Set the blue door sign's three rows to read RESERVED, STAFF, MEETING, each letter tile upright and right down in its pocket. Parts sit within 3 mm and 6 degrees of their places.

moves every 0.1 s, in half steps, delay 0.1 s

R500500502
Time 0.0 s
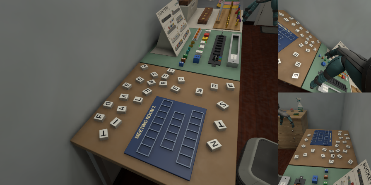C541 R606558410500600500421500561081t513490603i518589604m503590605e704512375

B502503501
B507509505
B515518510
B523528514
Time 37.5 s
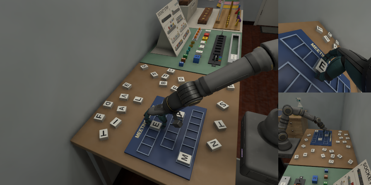C541 R506634355501600501410500544046t512510604i518568605m503568605e601551345

R501474504
R502462512500502500500
R502458528500506500500
R504468566500516500500
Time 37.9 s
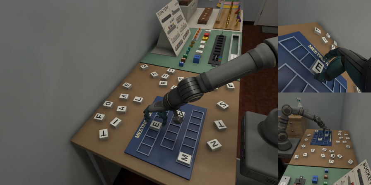C541 R506629356500600501410500544051t513507604i518571605m503571605e602550345

R504482605500524500500
R505494633500530500500
R507500647500532500500
R508500651500534500500
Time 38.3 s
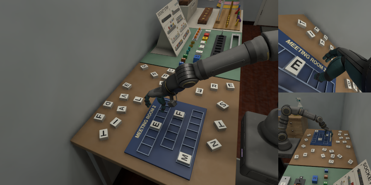C541 R507626374501600501418500557051t513507604i518571605m503571605e602550348

R508500653500534500500
R508498653500534502500
R508500653500534502500
R510500652500534502500
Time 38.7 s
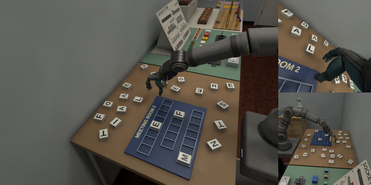C541 R509626401500600500431500573051t513507604i518571605m503571605e597553354

R508502651500534500500
R508506651500534500500
R507514645500532500500
R508518628500528502500
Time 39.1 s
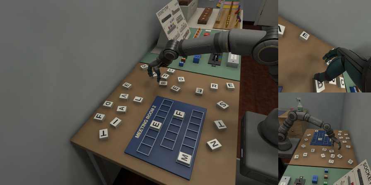C541 R510626428501600500448501586051t513507604i518571605m503571605e590559363

R507520606502524502500
R505514570502516502500
R502508540502510500500
R501502516
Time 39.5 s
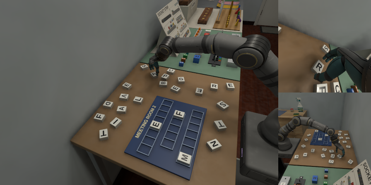C541 R511630446500600500460500592051t513507604i518571605m503571605e583569372

hold
hold
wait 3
R500512500
R500522500
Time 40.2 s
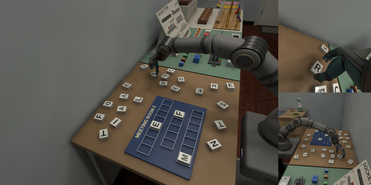C541 R511630447500600500462500592051t513507604i518571605m503571605e583570373

R500530500
R500528500t500504500i500497500m500497500
R500520500t500510500i500491500m500492500
Rt500509500i500491500m500491500
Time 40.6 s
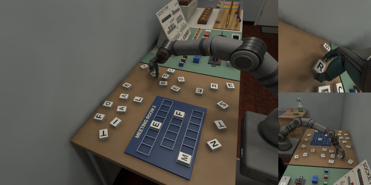C541 R511634447501600500462500592050t513508604i518570605m503571605e582571373

Rt500510499m500497499
Rt501521495i499488497m500495498
Rt503533489i499480494m500491497
Rt503533488i499478494m501489497
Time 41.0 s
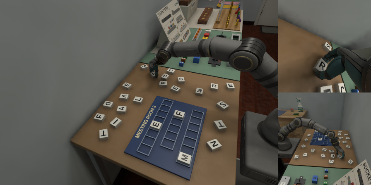C541 R511636447501600500462500592036t513516604i518564605m503565605e582572373

Rt504534488i500476493m501487497
hold
hold
R500486500t504532488i499479494m500489497
